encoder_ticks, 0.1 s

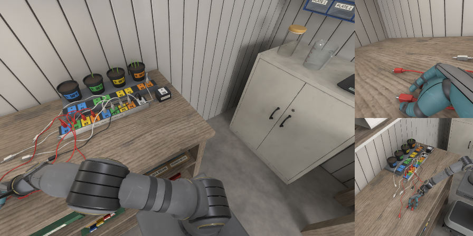R joints -64 48 -19 81 120 28 -51, 397 564 17, -32 76 -56, 92 39 0, 14, tips 13 21 104, 13 58 105, 5 37 62. Torso joints 481. Base. Head -30 49. Camera 7 120 571, 57 -34 -75, -51 -86 0
1318,2600,1829,2971,3417,2364,1469,14,13,21,104,13,58,105,5,37,62,481,0,0,2048,1701,2602

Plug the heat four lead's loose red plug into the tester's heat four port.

1318,2607,1829,2971,3431,2368,1456,14,13,21,104,12,57,105,5,37,62,481,0,0,2048,1702,2602
